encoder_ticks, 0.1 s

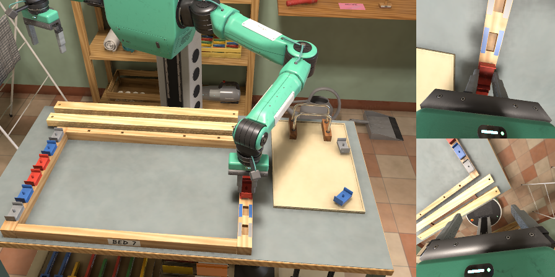R joints 115 36 -89 110 -66 97 -104, 486 -120 321, 0 0 -100, 0 -100 0, 110. L joints 71 77 -76 82 -94 84 27, 546 628 59, 1 0 -100, 38 -92 0, 29. Torso joints 594. Base. Camera 1377 935 1012, -67 -35 -65, -46 89 0
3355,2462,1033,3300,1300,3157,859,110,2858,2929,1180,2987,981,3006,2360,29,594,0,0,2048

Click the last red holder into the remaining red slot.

3354,2459,1032,3297,1300,3157,858,110,2843,2923,1175,2977,980,2986,2356,0,594,0,0,2048
